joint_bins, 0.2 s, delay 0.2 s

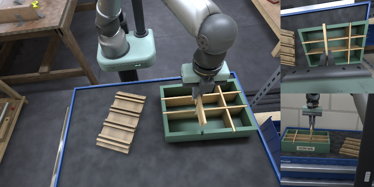R joints -43 28 -13 79 6 74 32, 506 317 127, 0 -1 -100, 4 100 -1, 5. Torso joints 507. Camera 790 181 596, -55 -7 -83, 5 99 -12

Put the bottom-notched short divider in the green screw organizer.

128 129 128 130 128 125 128 0 128
